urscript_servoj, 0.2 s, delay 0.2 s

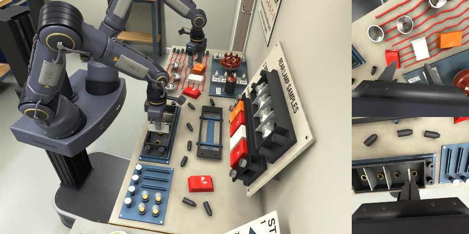R joints -21 38 6 106 -29 49 38, 415 -46 106, 0 0 -100, 17 -99 0, 1. L joints 12 23 -16 95 -14 54 -39, 435 414 133, 0 0 -100, 34 94 0, 68. Torso joints 524. Base. Camera 681 -679 773, -22 71 -67, 95 31 2
servoj([-0.3741, 0.6561, 0.0995, 1.8492, -0.5024, 0.8628, 0.6641]) # right
rq_move(252) # right
servoj([0.2022, 0.4050, -0.2812, 1.6543, -0.2471, 0.9495, -0.6759]) # left
rq_move(98) # left
set_torso([0.524])
set_base([0.000, 0.000, 0.0000])

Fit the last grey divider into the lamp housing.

servoj([-0.4065, 0.7098, 0.0910, 1.8524, -0.5140, 0.8142, 0.7130]) # right
rq_move(254) # right
